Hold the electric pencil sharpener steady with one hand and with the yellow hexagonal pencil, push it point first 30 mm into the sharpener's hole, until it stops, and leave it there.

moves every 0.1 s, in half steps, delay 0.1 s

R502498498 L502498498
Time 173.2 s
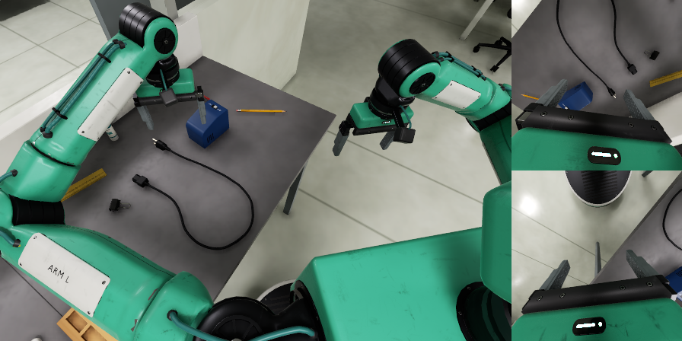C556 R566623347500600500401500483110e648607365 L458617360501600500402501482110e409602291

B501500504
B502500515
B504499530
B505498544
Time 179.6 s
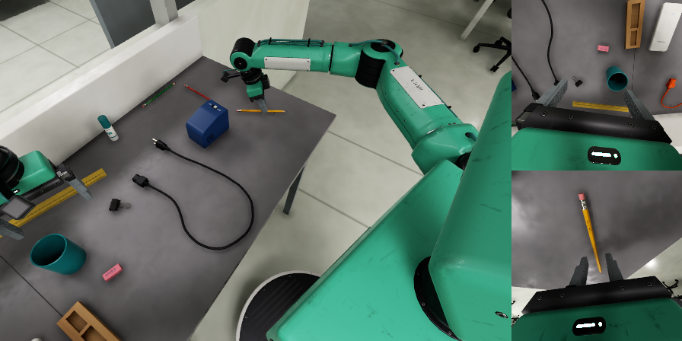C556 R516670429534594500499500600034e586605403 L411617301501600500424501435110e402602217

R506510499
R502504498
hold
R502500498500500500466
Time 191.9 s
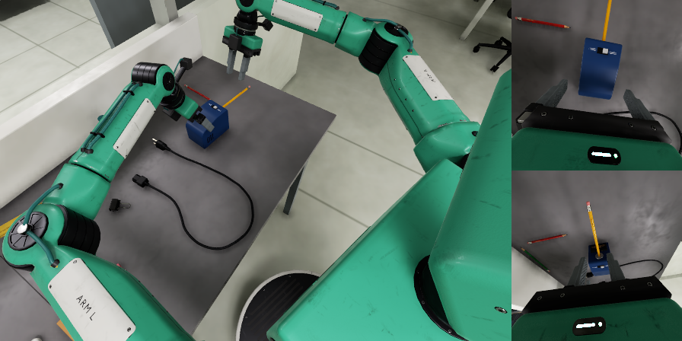C556 R490633429478594474578501437038e585592403 L459645393527590534578500438110e423606284

R507474507 L492466487
R504484503 L495480491
R502492498
hold
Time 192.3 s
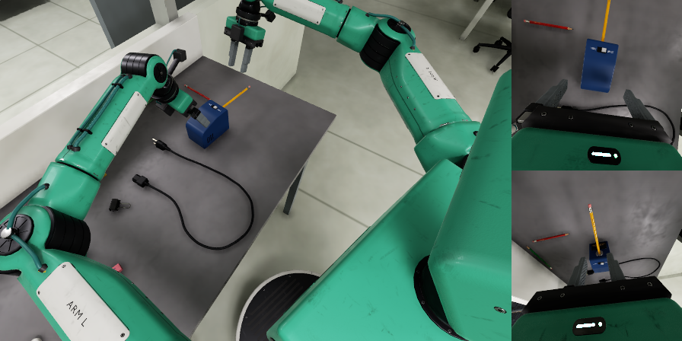C556 R491630431478594474578501437038e585591403 L458641391527590533578500438110e422604282

hold
hold
hold
hold
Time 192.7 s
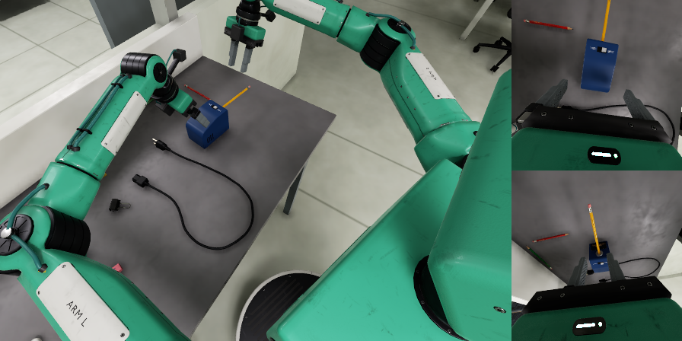C556 R491630431478594474578500437038e585591403 L458641391527590533578500438110e422604283

hold
hold
hold
hold
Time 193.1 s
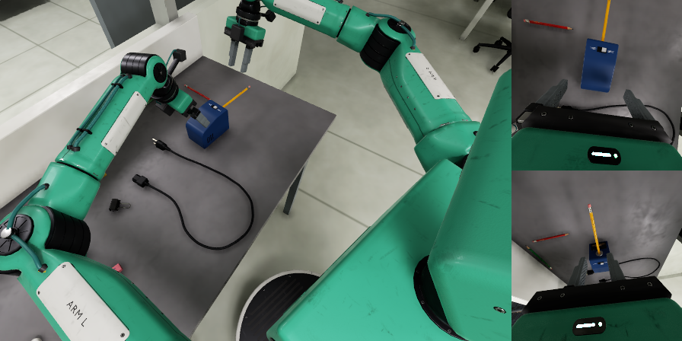C556 R491630431478594474578500437038e585591403 L458641391527590533578500438110e422604283

hold
hold
hold
hold
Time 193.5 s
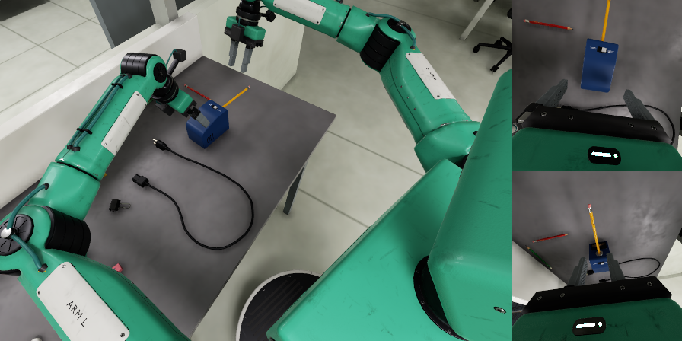C556 R491630431478594474578500437038e585591403 L458641391527590533578500438110e422604283

hold
hold
hold
hold
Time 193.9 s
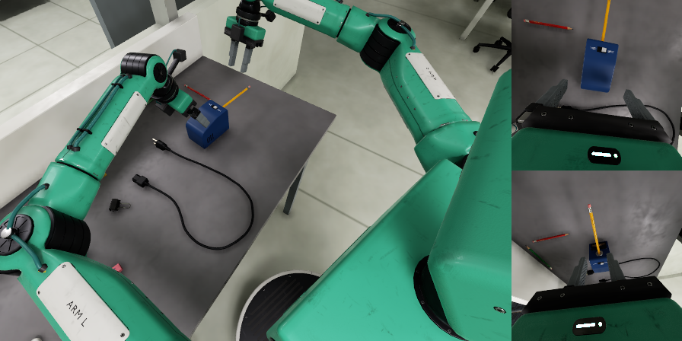C556 R491630431478594474578500437038e585591403 L458641391527590533578500438110e422604283

done
